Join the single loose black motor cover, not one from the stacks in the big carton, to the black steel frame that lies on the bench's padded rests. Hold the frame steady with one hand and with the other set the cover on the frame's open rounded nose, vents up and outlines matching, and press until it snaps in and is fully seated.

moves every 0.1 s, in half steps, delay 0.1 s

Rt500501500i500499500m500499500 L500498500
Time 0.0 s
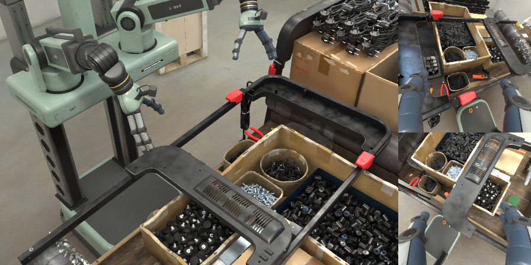C542 R463704483543590496480505402126t500425646i512574647m488574647e423658504 L542705574508573432411475462126t500575645i512426647m488426647e513668619

R496502496499498499500t500512500i500488500m500488500 L503500491
R488504489494494497500 L505500477501498499500
R479510478490488496500t500511499i500489499m500489499 L510502457500496497500
R469516469484482494500t500507499i500490499m500490499 L515502437500494494500
R459524459481476491500t500506500i500489500m500489500 L518504416500492494500
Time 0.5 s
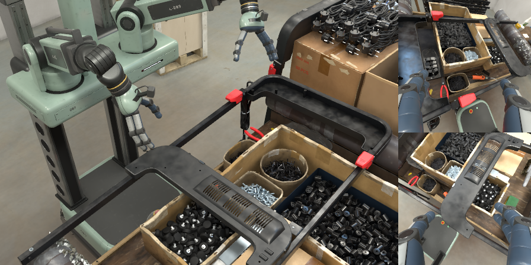C542 R461705481544589495483503402107t500437646i512562647m488562647e421659503 L543705572509573433411475461126t500575645i512426647m488426647e513668617

R449530450476472488500t500506500i500488500m500488500 L522506397501490493500
R441534443471468487500t500506500i500488500m500488500 L522510382500490492500
R437536439470466486500t500507500i500488500m500488500 L519510370500488492500
R433538440468464487500t500508500i500490500m500490500 L513512365498488490500
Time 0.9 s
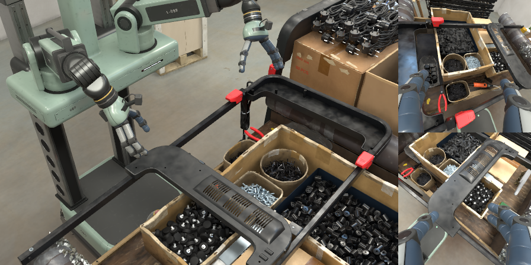C542 R454709474551586491497492400087t500444646i512548647m488548647e412665500 L546707557515573434412479457126t500575645i512426647m488426647e514669605

R433540443468464487500t500509500i500495500m500495500 L506514364500486489500
R432540447468464487500t500509500i500496500m500496500 L498518364500488489500
R429540453468464487500t500509500 L491520363500488489500
R426542459468464487500t500501500i500496500m500496500 L481522365498488490500
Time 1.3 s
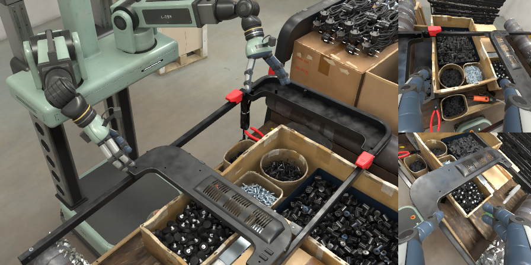C542 R443716464559580488516474405069t500454646i512540647m488540647e400672495 L548709535523572435415483451126t500575645i512426647m488426647e512671587

R424544467468462487500t500513498i500487498m500487498 L472524365498488490500
R421546476467462486500t500506500i500496500m500496500 L463526370500486489500
R419548485467462486500t500517498i500491499m500491499 L456528371501486490500
R416550496468464484500t500497501i500507501m500507501 L447530377501488490500
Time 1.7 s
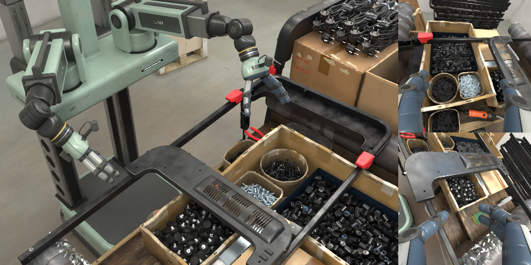C542 R432723459568573488532456416050t500464645i512531646m488531646e387681490 L545713513532571437417488445126t500575645i512426647m488426647e507674568

R415550503470464486500 L440532379500488492500
R417550507468464487500 L432536385498488490500
R418552506468464487500t500496500 L425538390498488490500
R435560505470466488500 L418540397500490492500
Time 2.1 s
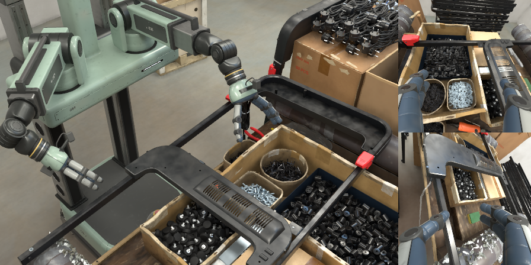C542 R418731458576564491543440433057t500462646i512537647m488537647e373691489 L536718493540569440421492439126t500575645i512426647m488426647e496679550

R462570503474470490500 L411540401500490492500
R494574500481476494500 L407542409500490492500
R523572499 L406542416500490492500
R540564499496492499500 L411538425500490492500
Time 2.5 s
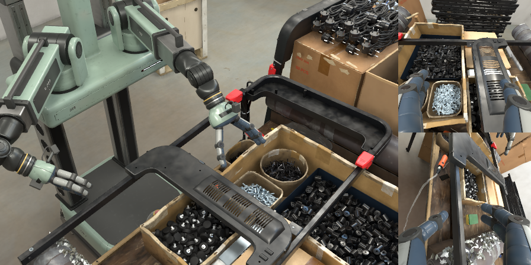C542 R410741459581558495549428451060t500461646i512538647m488538647e364702486 L522725477547567443425496434126t500575645i512426647m488426647e483686535

R550556500 L421534435500492494500
R548548501 L436528449500492494500
R544540500 L450522459
R533530500 L466514474500496497500
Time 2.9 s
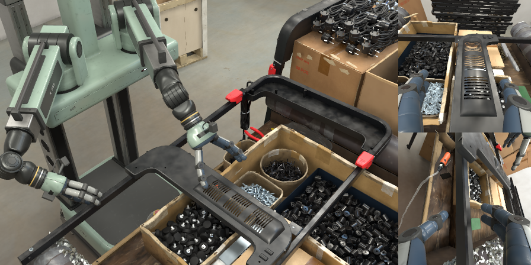C542 R417751459582557497550426454060t500461646i512538647m488538647e369711485 L509731466552565445428499430126t500575645i512426647m488426647e469691523

L483506487
hold
hold
hold
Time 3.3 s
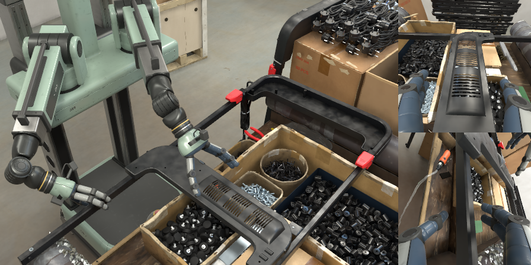C542 R421755458582557497550426454060t500461646i512538647m488538647e372714485 L504733462554564446429500429126t500575645i512426647m488426647e465693520

hold
hold
hold
R501496501 L503496503
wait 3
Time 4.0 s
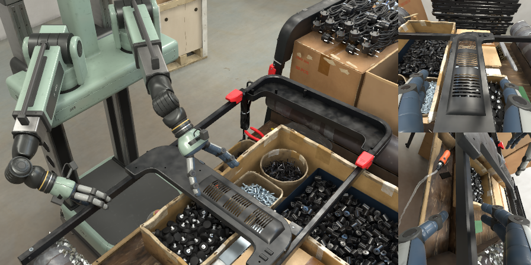C542 R421755459582557497550426454060t500461646i512538647m488538647e372713485 L505733463554564446429500429126t500575645i512426647m488426647e465693520

Rt500501500i500499500m500499500 L500500500
Rt500512500i500488500m500488500 L500510497
L500522494
Rt500512500i500488500m500488500 L501538493
Rt500513500i500487500m500487500 L503550491
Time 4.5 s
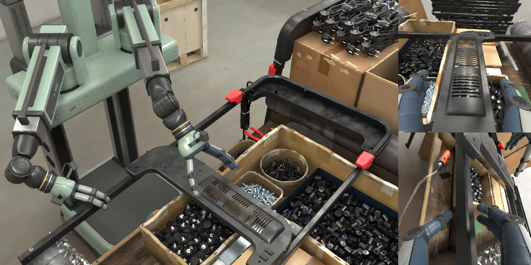C542 R421755459582557497550426454041t500470646i512529647m488529647e372713485 L505735462554564446429500429126t500575645i512426647m488426647e465694519

Rt500504499i500497499m500497499 L504554490
Rt500514495i500489497m500489497 L505552491
Rt500503499i500498499m500498499 L505546494
Rt500515495i500489497m500489497 L506538497
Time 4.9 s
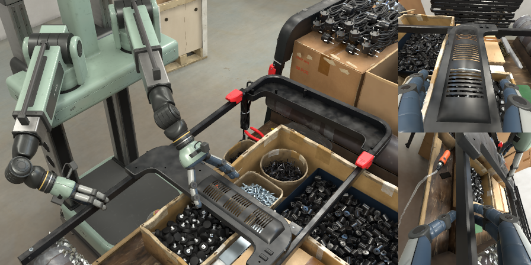C542 R421755459582558497550426454023t500479644i512520645m488519645e372713485 L505744460554564446429500429126t500575645i512426647m488426647e465701518

Rt500525490i500482494m500483494 L504526498
Rt500531484i500477490m500479491
Rt500528485i500478491m500485494
Rt500526488i500479492m500491497 Lt500495500i500505500
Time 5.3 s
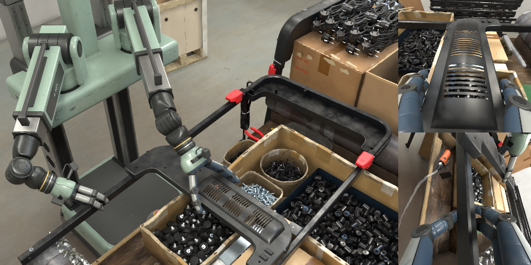C542 R421756459582558497550427454011t500484644i512517645m488507642e372714485 L506748460554564446429500429126t500575645i512426647m488425646e466705517

Rt500521490i500483493m500495498
Rt500519492i500485494m500497499 Lt500495500i500505500
Rt500516494i500488496m500499500 Lt500496500i500504500
Rt500514495i500490497m500501501 Lt500496500i500505500
Rt500512496i500491497m500502501
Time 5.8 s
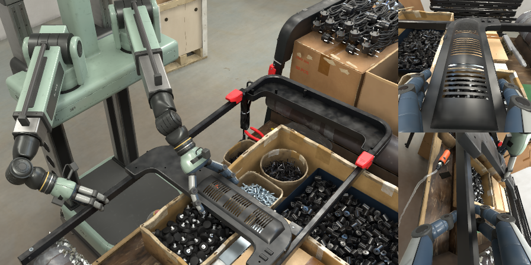C542 R421756458582557497550426454011t500483644i512516645m488507642e373714485 L506748460554565446429501429124t500569646i512432647m488425646e466705517

Rt500510496i500493497m500503501 Lt500502500i500499500m500502501
Rt500508497i500495498m500505501 Lt500489503i500509502m500513504
Rt500507498i500497499 Lt500474504i500521503m500524506
Rt500506498i500498499m500504501 Lt500461503i500530503m500532507
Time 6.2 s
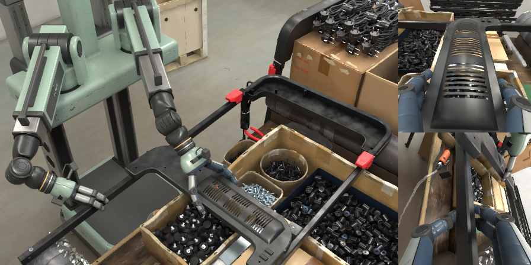C542 R421756458582557497550426454015t500481645i512516646m488511644e372714485 L506748460554565446429501429119t500567646i512435647m488427647e466705517

Rt500507498i500497499m500502501 Lt500463502i500530503m500527506
Rt500508497 Lt500462501i500531502m500525505
Rt500509497i500496498m500499500
Lt500463501
hold
Rt500508497
hold
Rm500501500 L501492501
L501480501
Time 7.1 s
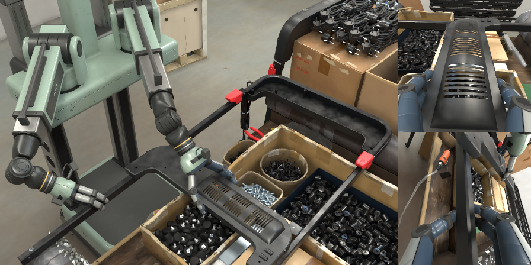C542 R421755458582557497550426454016t500481645i512516646m488512645e373714485 L505748460554565446429501429114t500565646i512436647m488432647e466705517

L501462501
Rt500509497m500499500 L501444501
Ri500495498 L500436503
Rt500510496 L500440503
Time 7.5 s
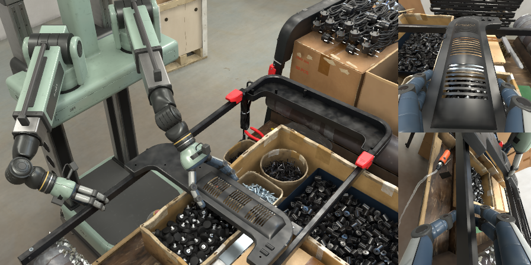C542 R421756458582557497550426454016t500481645i512516646m488513645e372714485 L506742460554565446429500429114t500565646i512436647m488433647e466702517

L500452503
Rt500509497
Li500532502m500522505
Rt500508497
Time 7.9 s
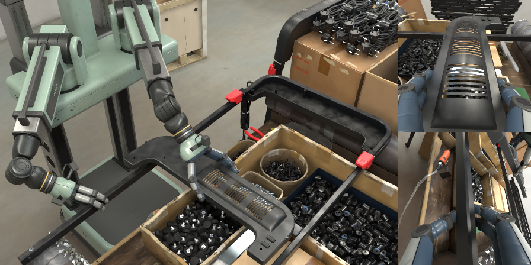C542 R421756458582557497550426454015t500481645i512516646m488512645e372714485 L505736460554565446429500429114t500565646i512436647m488433647e466695517

Ri500496498
Rm500501500
L503496503
L510496512
Rt500509497m500499500 L522496523
Rt500510496i500494498 L538496541
Rt500511496m500498499 L553496557
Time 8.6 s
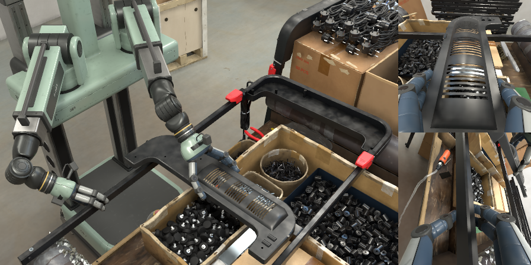C542 R421756458582557497550426454016t500481645i512516646m488513645e373714485 L507735461554565446429500429114t500565646i512436647m488433647e467695518

L569498575500498500500
Rt500510497 L580498588
Rt500509497i500495498 L590498597
Rm500501501 L596496603500498500500
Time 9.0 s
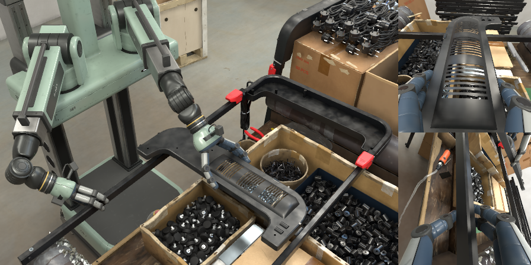C542 R421756458582557497550426454015t500482645i512516646m488511644e372714485 L517735471554565446430500429114t500565646i512436647m488433647e475695527

L597496604
L597496604
Ri500496499 L597496604500498500500
Rt500508497 L599496605
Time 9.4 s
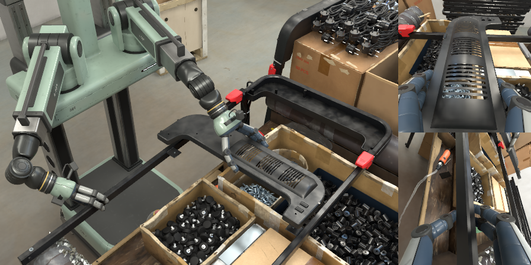C542 R421756458582557497550426454015t500481645i512516646m488512645e372714485 L532735487554565447430500429114t500565646i512436647m488433647e486695542

Rm500501500 L599496605
L599496605500498500500
Rt500507498i500497499 L599496605
Rm500501500 L599498605503496500500i500533502m500521505
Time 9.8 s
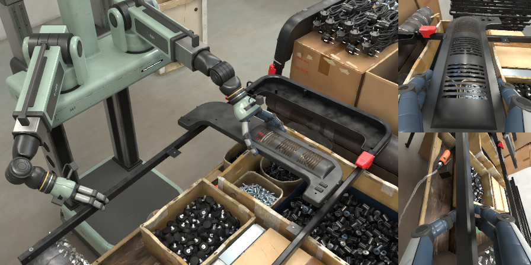C542 R421755458582557497550426454016t500481645i512516646m488512645e372714485 L548735504555565447430500428114t500565646i512436647m488433647e499695556

L597498604
L597498604
L597496604
Rt500508497 L599496605500498500500
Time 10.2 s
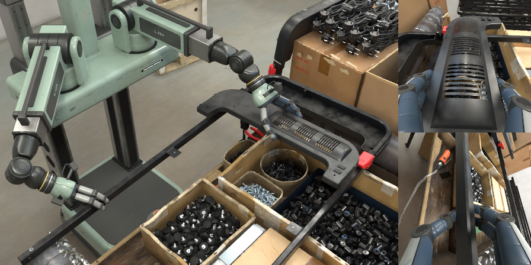C542 R421755458582557497550426454017t500481645i512517646m488513645e372714485 L564735520555566449431501427114t500565646i512436647m488432647e511694568

L599496605
L597496604
Ri500496498m500499500 L596498605500498500500
Rt500509497 L597498604
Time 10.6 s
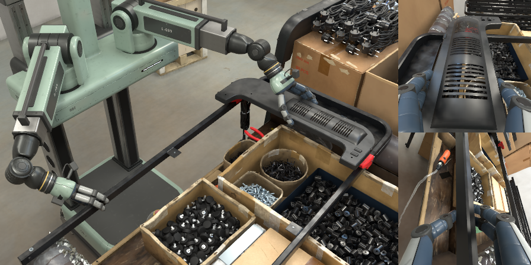C542 R421755458582557497550426454017t500481645i512517646m488513645e372714485 L580735537555566449432501427114t500565646i512436647m488432647e524694581

L593504600
L586510593
L574520582500498500500
Rt500508497 L561528570
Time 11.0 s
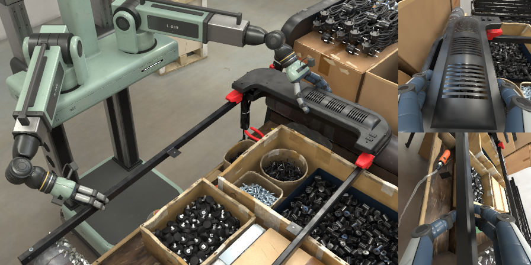C542 R421755458582557497550426454016t500481645i512516646m488512645e372714485 L595736553555566449432501427114t500565646i512436647m488432647e538695593

L547528555
L535524541
L522516526
Lt500462501i500534502m500520504
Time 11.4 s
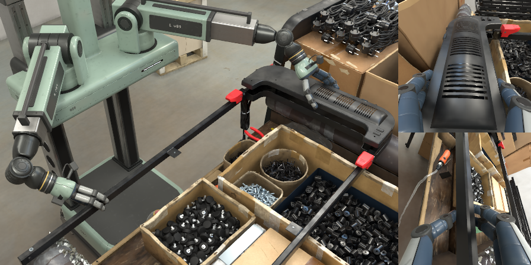C542 R421755458582557497550426454016t500481645i512516646m488512645e372714485 L604741563556566450432501426114t500565646i512436647m488432647e546699600

hold
hold
Rt500509497
hold
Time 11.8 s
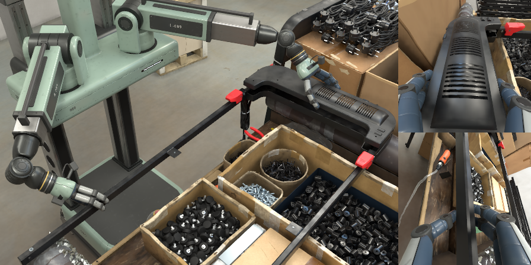C542 R421755458582557497550426454016t500481645i512516646m488512645e372714485 L605742564556566450433501426113t500564646i512435647m488433647e547700601

hold
hold
L499496501
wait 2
L499508501500502500500
L499518501
L499526501
L499526501
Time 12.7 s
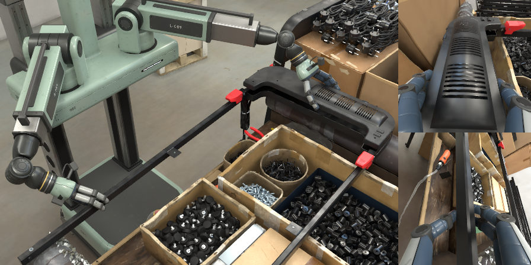C542 R421755458582557497550426454016t500481645i512516646m488512645e372714485 L605744564555566449432501427113t500564646i512435647m488433647e547701601

L499522501
L499516501
L499508499
L497506497
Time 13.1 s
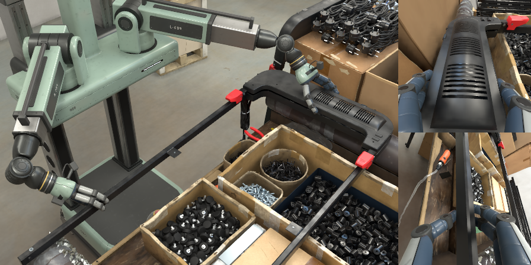C542 R421755458582557497550426454016t500481645i512516646m488512645e372714485 L605747564555566449432501427113t500564646i512435647m488433647e547704601

L497506497
L497508497
hold
hold
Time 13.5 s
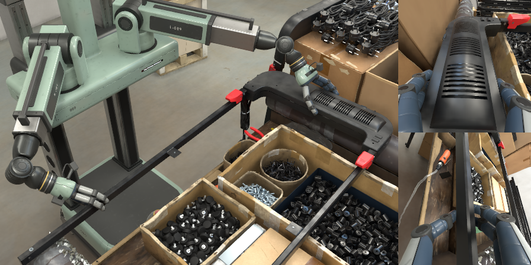C542 R421755458582557497550426454016t500481645i512516646m488512645e372714485 L605749564556566450432501427113t500564646i512435647m488432647e547705601

L499502499
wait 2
L500508497i500536502m500520505
L501516496
Ri500496499 L503522494
L503526494
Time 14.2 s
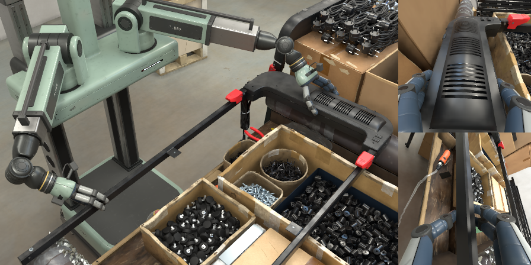C542 R421755458582557497550426454016t500481645i512517646m488512645e373714485 L605749564556566449432501427114t500564646i512435647m488432647e547706601

L504528493
L504530493t500464501i500531502m500528506
L504532493
Rt500507497i500496498m500501500
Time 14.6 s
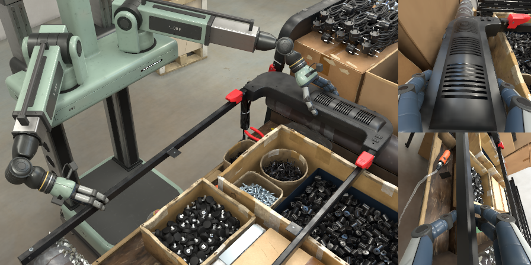C542 R421755459582557497550426454016t500481645i512517647m488512645e373714485 L605749564556565449432501427114t500564646i512435647m488431647e547706601

L504532493
Rt500506498i500497499
Ri500496498
Rt500509497i500495498m500499500
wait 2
Rt500508497 L503522494
Rt500507497m500501500 L500512497
Ri500496498 L499504499
Rt500506498 L497496500
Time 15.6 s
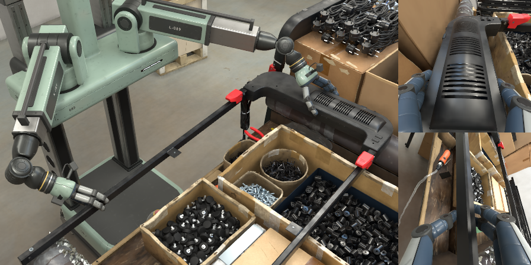C542 R421755459582557497550426454016t500481645i512517646m488513645e373714485 L605749564555566449432501427114t500564646i512435647m488432647e547706601

Rt500507498 L496494502
Rt500510496i500495498m500498499 L496492502
Rt500511496 L496492502
Ri500495498
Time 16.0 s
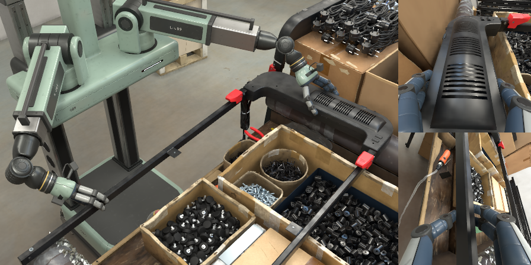C542 R421755458582558497550426454016t500481645i512516646m488512644e372714485 L605749564555566450432501427113t500564646i512435647m488433647e547705601

R499494501t500512496i500494498m500498500 L496492502
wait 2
Rt500506498i500497499 L497496500t500482503i500515503m500513504
Rt500499500i500501500m500501500 L497498500t500499500i500500501m500500501
Rt500498500i500502500m500503500 Lt500502500i500498500m500498500
Rt500496500i500505500m500506500 Lt500504500i500496500m500498501
Rt500491499i500511500m500514501 Lt500508500i500493500m500499501
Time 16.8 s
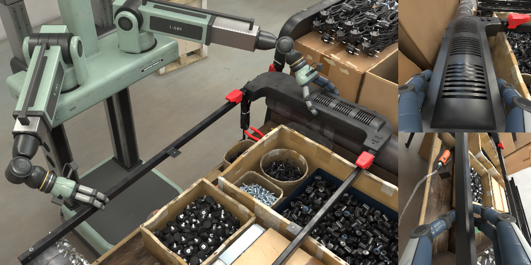C542 R421755458582557497550426454020t500478646i512518646m488512644e372713485 L605749564555566449432501427119t500567646i512433647m488428646e547705601

Rt500483499i500519500m500521502 L499496501t500508500i500493500m500499501
Rt500484499i500515500m500518502 L499484499i500496500
R497498500t500492500i500509500m500513501 L497468500
R487490499t500499500 L493444505
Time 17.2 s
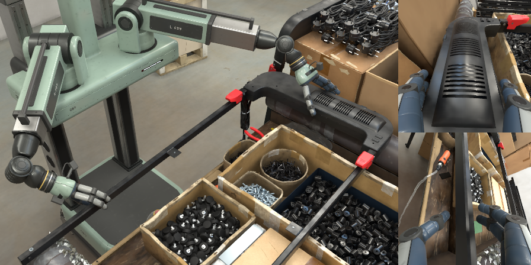C542 R421755459582557497550426454053t500462645i512534646m488531646e372713485 L605748564555566449432501427126t500575646i512425647m488425647e547705601

R475480501 L486426515m500501500
R455464502 L471412528
R439450504 L456406541
R421436503 L448412547
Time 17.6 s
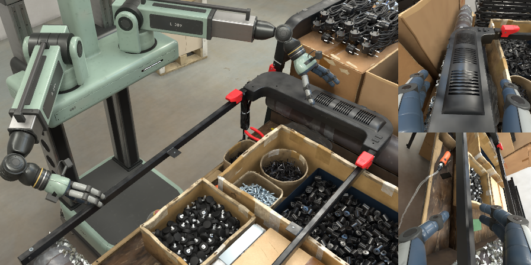C542 R417751459582557497550426454055t500463645i512535646m488535646e370711485 L602736567555566449432501427126t500576646i512426647m488427647e545696603

R411428505 L449422546
R410428503 L458438540
R418434503 L469452531
R435446502 L481470518
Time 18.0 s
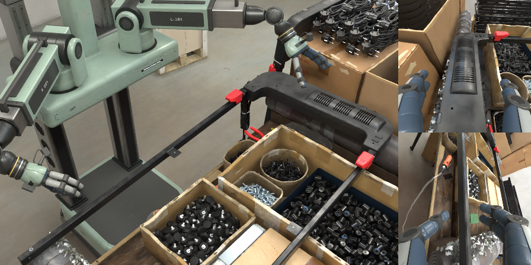C542 R403740459582558496550426454055t500463645i512535646m488535646e359703486 L594724574556566449432501427126t500576646i512426647m488427647e536686609

R452458502
R470474503500500500500
hold
R494494500
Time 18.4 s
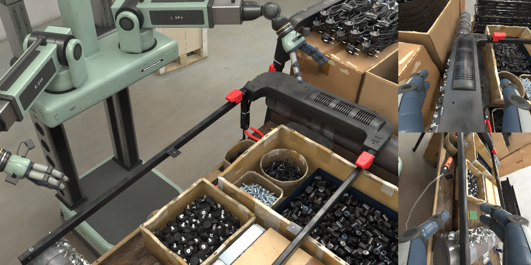C542 R395734460582558496550426454055t500463645i512535646m488535646e352697486 L592721575555566449432501427126t500576646i512426647m488427647e534683611

hold
hold
hold
hold
